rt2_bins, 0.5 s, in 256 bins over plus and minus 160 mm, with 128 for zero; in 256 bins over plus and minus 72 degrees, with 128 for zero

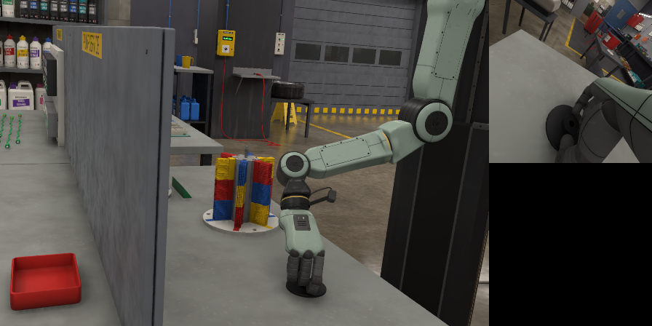R 411 -133 5, 0 1 -100, 73 68 0, 26, tips 22 25 129, 22 88 131, 8 52 89, -13 49 80. Base. Camera 1351 322 510, -81 -55 -23, -57 82 7

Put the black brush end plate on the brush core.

0 128 128 127 128 128 128 232 128 135 128 129 120 128 128 128 128 128 128 128 128 128 128
